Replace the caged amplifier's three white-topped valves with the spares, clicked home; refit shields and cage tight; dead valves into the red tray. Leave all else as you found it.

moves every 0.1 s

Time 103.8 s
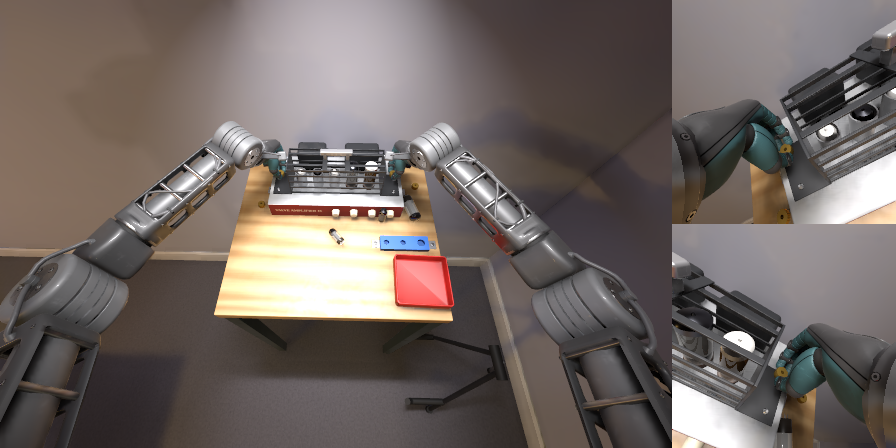C559 R541643375490599499504502600010t516536623i523562625m506560625r490540561e590599272 L462642377511599500497500400009t515464623i524440625m506439625r490460560e408594275 E501559

R500492500t502519493m500489495r500501497 L500488501t504474488m499514493
R500492500 L499492500t503477490i497514495r500499497
R500494500t501518493i498489496m499490495r500501498e502494502 L500494499m500513494
R500496500t501516495i499490497m499491496r500501498 Lt502481493i498512496m501511495r500499498
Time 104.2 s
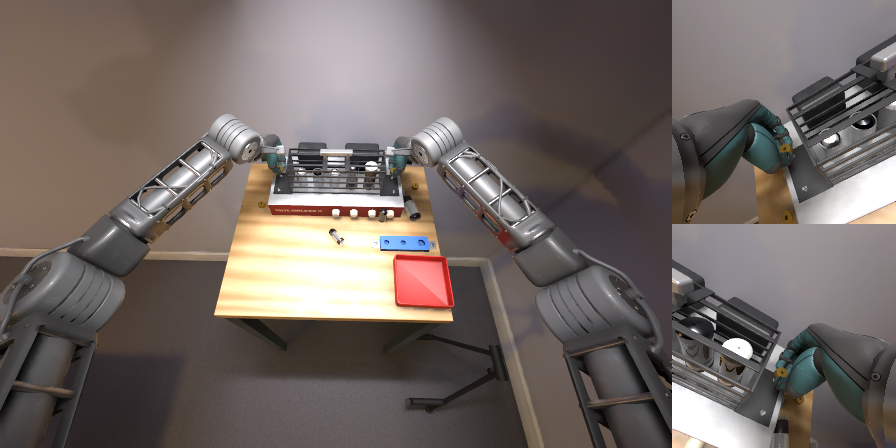C559 R541640375490599499504501600010t515535623i523561625m506559625r490541558e591597272 L462638377511599500497501400009t515463623i524439625m505439625r490458556e407592275 E501559

Rt501514495i499491497m500492496 L500498501t501487496i498509497m501508497
Rr500501499 Lt501488496r500499499
Rt502513496i498493498m500493497r500501499 Li498508497m500507496
R500497500t501512496 L498499500t501487496m500506497
